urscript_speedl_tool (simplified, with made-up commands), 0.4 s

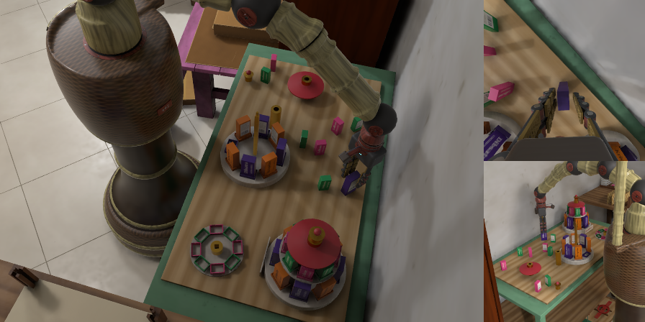R 342 1126 675, -1 100 0, 53 0 -85, 38. Base. Camera 1986, 0 84 54, 100 0 0

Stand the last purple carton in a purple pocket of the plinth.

speedl(in_tool([0.000, -0.003, 0.008, 0.00, 0.00, 0.00]), a=5)
rq_move(213)
set_base([0.000, 0.000, 0.000])
